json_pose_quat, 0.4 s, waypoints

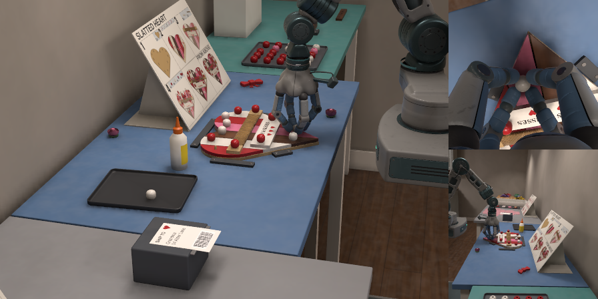R 396 -61 38, 0 0 -100, 85 52 0, 19, tips 0 -20 157, 19 0 157, 0 18 156, -19 0 157. Base. Camera 83 1707 783, 25 -88 -41, -96 -27 -1
{"arm": {"position": [0.396, -0.061, 0.038], "rotation": [0.000, -0.490, -0.872, -0.001], "gripper": 0.019, "thumb": [0.000, -0.020, 0.157], "index": [0.019, 0.000, 0.157], "middle": [0.000, 0.018, 0.156], "ring": [-0.019, 0.000, 0.157]}, "base": [0.000, 0.000, 0.000]}

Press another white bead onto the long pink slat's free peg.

{"arm": {"position": [0.395, -0.061, 0.043], "rotation": [0.000, -0.491, -0.871, -0.001], "gripper": 0.022, "thumb": [0.000, -0.022, 0.156], "index": [0.021, 0.000, 0.157], "middle": [0.000, 0.019, 0.156], "ring": [-0.021, 0.000, 0.156]}}
